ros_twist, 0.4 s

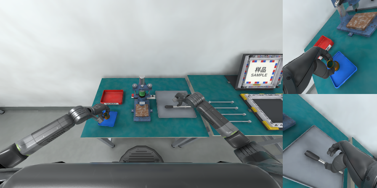R 464 -282 817, 0 0 -100, 100 0 0, 30, tips 15 24 124, 23 69 125, 6 69 126, -10 40 66, -21 39 59. L 364 257 816, 0 0 -100, -94 34 0, 24, tips 15 -27 124, 24 -67 125, 6 -66 125, -10 -40 61, -21 -40 55. Base. Head 0 52. Camera 68 0 1443, 61 0 -79, 0 -100 0

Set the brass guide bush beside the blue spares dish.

right_twist: {linear: {x: 0.000, y: 0.001, z: 0.001}, angular: {x: 0.00, y: 0.00, z: 0.00}}
right_gripper: {position: 0.030}
right_thumb: {thumb_x: 0.000, thumb_y: 0.000, thumb_z: 0.000}
right_index: {index_x: 0.000, index_y: 0.000, index_z: 0.000}
right_middle: {middle_x: 0.000, middle_y: 0.000, middle_z: 0.000}
right_ring: {ring_x: 0.000, ring_y: 0.000, ring_z: 0.000}
right_little: {little_x: 0.000, little_y: 0.000, little_z: 0.000}
left_twist: {linear: {x: -0.002, y: -0.002, z: 0.033}, angular: {x: 0.00, y: 0.00, z: 0.00}}
left_gripper: {position: 0.008}
left_thumb: {thumb_x: 0.002, thumb_y: -0.022, thumb_z: -0.011}
left_index: {index_x: -0.002, index_y: 0.010, index_z: -0.003}
left_middle: {middle_x: -0.002, middle_y: 0.009, middle_z: -0.004}
left_ring: {ring_x: 0.000, ring_y: -0.002, ring_z: -0.008}
left_little: {little_x: -0.002, little_y: -0.003, little_z: -0.007}
cmd_vel: {linear: {x: 0.000, y: 0.000}, angular: {z: 0.000}}
head: {pan: 0.00, tilt: 0.00}
